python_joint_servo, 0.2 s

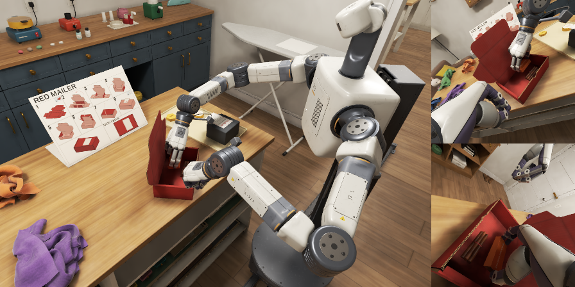R joints 69 27 -79 80 84 -49 -45, 625 -16 889, 29 0 -96, 6 100 1, 68, tips 15 6 125, 24 90 125, 6 86 125, -10 43 56, -22 41 51. L joints 54 59 -54 116 68 -64 24, 520 197 965, -6 -12 -99, -88 48 0, 0, tips 15 -41 124, 23 -50 125, 6 -50 125, -10 -41 60, -21 -40 55. Torso joints 703. Base. Camera 512 856 1683, -4 -77 -63, -100 1 5
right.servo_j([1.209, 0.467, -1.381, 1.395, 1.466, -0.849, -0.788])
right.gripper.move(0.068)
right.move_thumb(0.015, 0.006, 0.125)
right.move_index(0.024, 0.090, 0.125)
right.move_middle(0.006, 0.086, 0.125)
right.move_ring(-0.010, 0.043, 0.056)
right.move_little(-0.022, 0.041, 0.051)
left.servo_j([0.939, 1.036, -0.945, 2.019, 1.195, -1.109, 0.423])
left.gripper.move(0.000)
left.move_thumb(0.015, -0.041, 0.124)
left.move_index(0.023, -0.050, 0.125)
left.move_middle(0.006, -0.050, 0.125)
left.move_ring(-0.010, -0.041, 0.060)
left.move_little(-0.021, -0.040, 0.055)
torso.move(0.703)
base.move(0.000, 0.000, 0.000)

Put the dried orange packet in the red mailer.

right.servo_j([1.165, 0.451, -1.412, 1.349, 1.462, -0.782, -0.831])
right.gripper.move(0.053)
right.move_thumb(0.017, 0.018, 0.125)
right.move_index(0.023, 0.082, 0.125)
right.move_middle(0.006, 0.082, 0.125)
right.move_little(-0.021, 0.041, 0.051)
left.servo_j([0.938, 1.038, -0.944, 2.020, 1.196, -1.106, 0.423])
left.move_thumb(0.016, -0.044, 0.123)
left.move_index(0.023, -0.048, 0.124)
left.move_middle(0.006, -0.048, 0.124)
